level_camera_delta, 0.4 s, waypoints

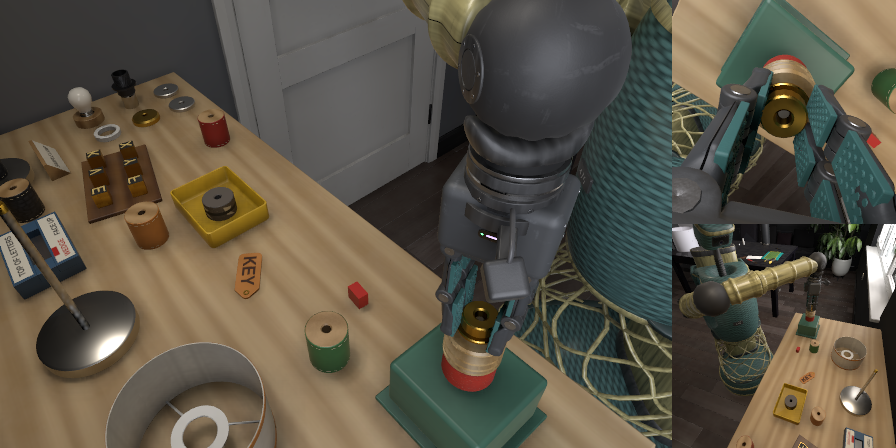R 106 360 258, 0 100 -1, -85 1 53, 29. Camera 547, -4 69 72, 100 6 0

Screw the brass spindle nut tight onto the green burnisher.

R499498501500604499471
